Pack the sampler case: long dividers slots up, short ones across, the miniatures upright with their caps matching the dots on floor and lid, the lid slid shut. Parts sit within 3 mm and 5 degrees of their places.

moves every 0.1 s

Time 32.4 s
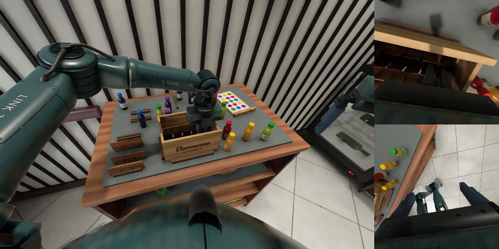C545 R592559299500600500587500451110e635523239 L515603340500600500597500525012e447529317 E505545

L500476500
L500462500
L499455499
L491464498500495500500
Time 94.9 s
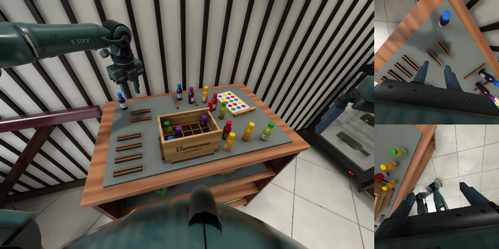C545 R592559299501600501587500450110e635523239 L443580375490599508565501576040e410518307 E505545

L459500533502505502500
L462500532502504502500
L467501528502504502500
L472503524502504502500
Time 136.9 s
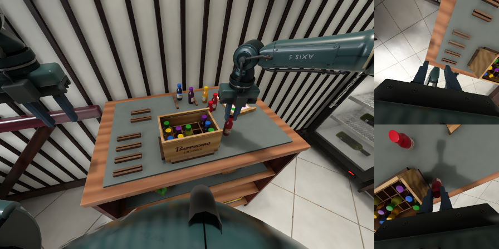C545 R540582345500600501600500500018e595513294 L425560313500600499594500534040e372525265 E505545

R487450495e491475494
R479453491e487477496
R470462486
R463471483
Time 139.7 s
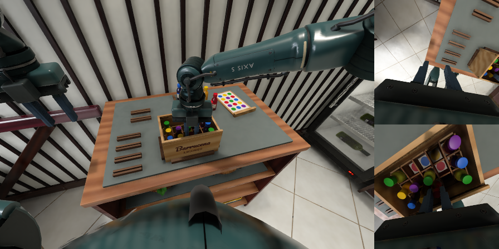C545 R505589329501600500600499499018e571511302 L425560313500600499594500534040e372525265 E505545

R500501500500500500506
hold
hold
hold
hold
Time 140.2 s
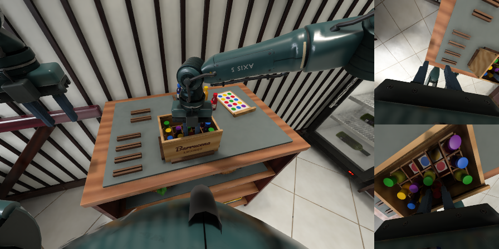C545 R505589329501600500600499499024e571511302 L425560313500600499594500534040e372525265 E505545

hold
hold
R500488500 L501500512
R500474500 L503500526501500500500
R501460501e504479491 L506500539503500501500
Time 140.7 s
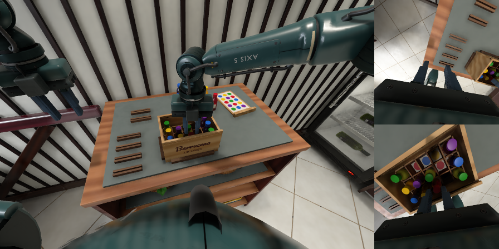C545 R505582329501600500600499499024e571509301 L426560321500600500594500534040e374523268 E505545

R504451500500501500500e506475488 L507500549503500501500
R511447497500502500500e512476486 L507499554503500501500
R520451493500503500516e520479484 L507499556504500502500
R533467489500506500500e532483481 L508500556504500502500
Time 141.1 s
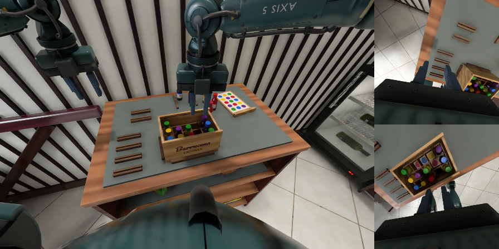C545 R512561327501600500600499495028e577499295 L429560344498600505594501534040e383517282 E505545

R545483484499508500500e542490478 L508500556504500501500
R551494482499509500500e547496475 L508500556504500501500
R552498482500509500500e548501473 L507500556504500501500
R553500482500509500500e546504470 L507503555504501501500
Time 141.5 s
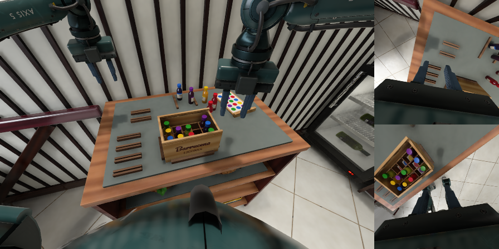C545 R534558319500600500598500482040e597496284 L432560369496600509594500534040e396515297 E505545

R553501482500509500500e544507467 L507506555505500501500
R553501481500509499500e542510465 L507510552505500502500
R553500481500509499500e540514463 L506513548
R553500482500509500500e537518461 L505518539503500501500
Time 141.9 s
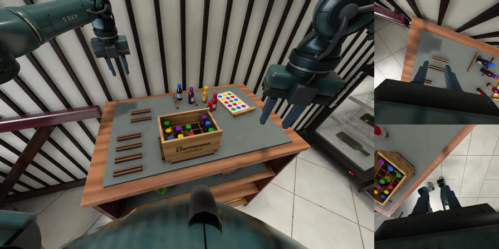C545 R557558311500600501595500469040e616501268 L435565390494599514594501534040e416517310 E505545

R552500483500509500500e534521459 L504522531
R552500482500509499500e530524459 L502522520502500501500
R552500482499508499500e526528460 L502521512
R548500484499508499500e521528463 L500516506
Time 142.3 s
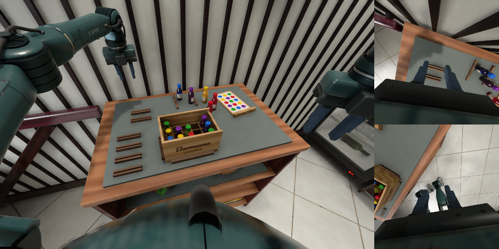C545 R580558303500600501590501457040e629512250 L436575398493599515594501533040e428524315 E505545

R542500486500507499500e515526468 L500512503501500500500
R531500490500505499500
R521500494500504499500 L499502500
R510499498
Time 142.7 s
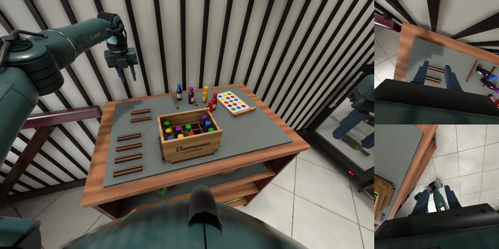C545 R592558299500600501587500450040e634521239 L436577398493598516594501533040e428526315 E505545

R503499500
hold
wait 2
B501497499
B504491497
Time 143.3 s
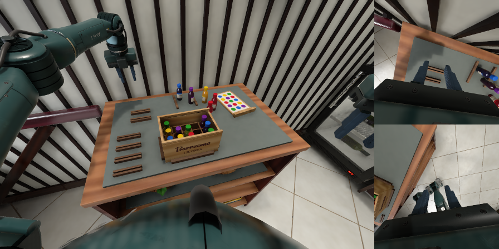C545 R592558299501600501587500450040e635521239 L436577398494598516594501533040e428526315 E505545

R501501500 B507484495
B509478493
B511473491
B512469490
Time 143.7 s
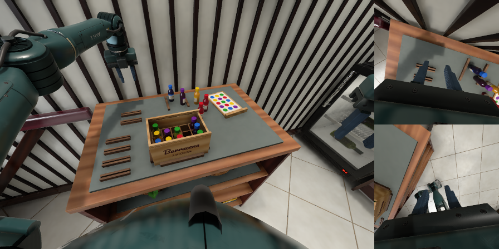C545 R592558299501600501587500450040e635521239 L436577398494598516594500533040e428526315 E505545

L501500500 B514467489
B514466489
B514466489
B513467489
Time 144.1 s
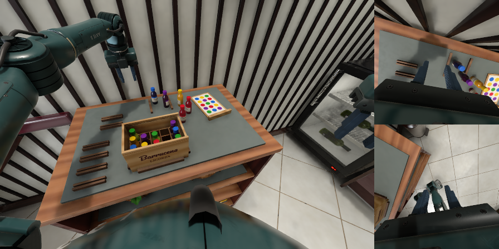C545 R592558299501600501587500450040e634521239 L436577398493598516594501533040e428526315 E505545

B512470490
B511474491
B509479493
B506485495
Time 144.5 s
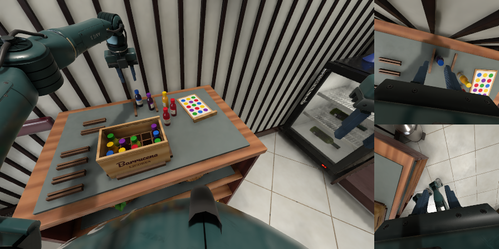C545 R592558299501600501587500450040e634521239 L436577398493598516594501534040e428526315 E505545

B503492497
hold
hold
hold
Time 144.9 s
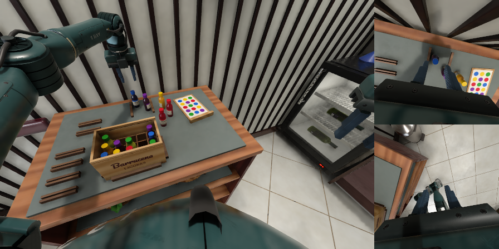C545 R592558299501600501587500450040e634521239 L436577398493598516594501534040e428526315 E505545

hold
hold
L499510499
L499521499500500500489
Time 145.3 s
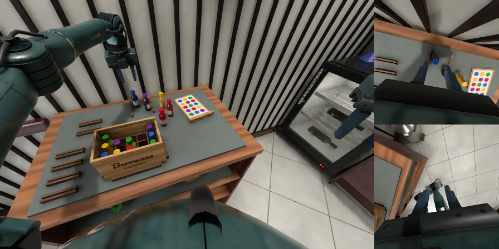C545 R592558299501600501587500450040e634521239 L436578398494598516594501533040e427526315 E505545

L499530499
L499532500
L499528500
L500519500
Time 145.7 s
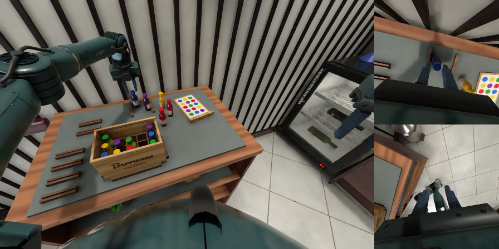C545 R592558299501600501587500450040e634521239 L436591398493598516594501533029e425532315 E505545

L501509500
hold
L500500500
L500500500500500500471
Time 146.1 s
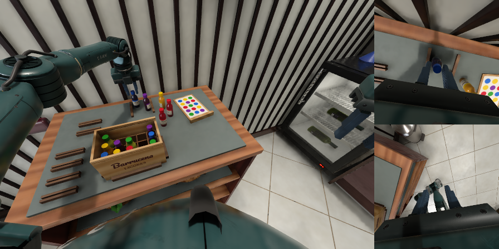C545 R592558299501600501587500450040e634521239 L436593398494598516594501533029e425533315 E505545

hold
hold
hold
L500498500
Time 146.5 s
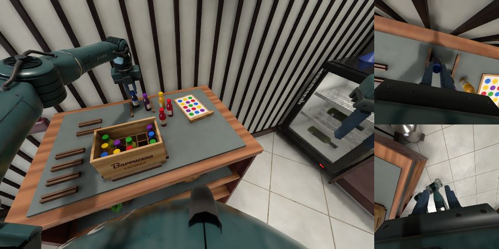C545 R592558299501600501587500450040e634521239 L436593398493598516594501533018e425533315 E505545

L500489500
L500476498
L502463493
L503454487
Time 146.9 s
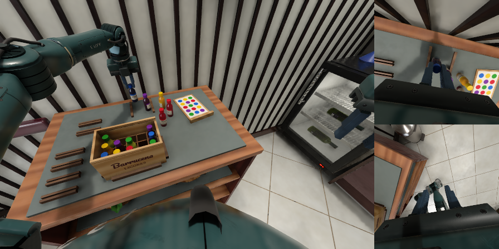C545 R592558299501600501587500450040e634521239 L436581396493598517594501533018e423528314 E505545

L505454478
L507459469
L509467461
L510475455
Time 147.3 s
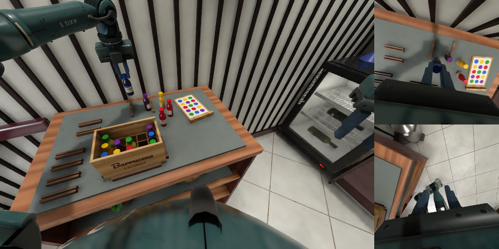C545 R592558299501600501587500450040e634521239 L440565381493598517594501533018e410517307 E505545

L511483451e469486477
L512489449e472489477
L512495448e475495479
L512499448e478497480
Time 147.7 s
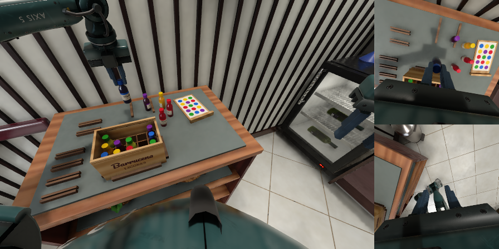C545 R592558299501600501587500450040e634521239 L445560359493598517594500533018e398513297 E505545

L511500451
L511500455
L510501461
L508501467
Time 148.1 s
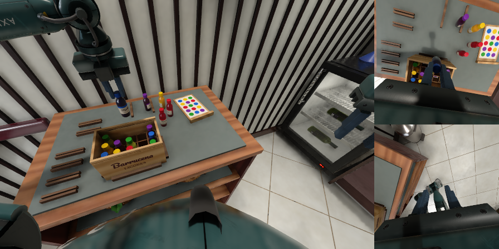C545 R592558299501600501587500450040e634521239 L449560341493598517594500533018e391512290 E505545

L506501473
L505500479
L504501485
L503503489
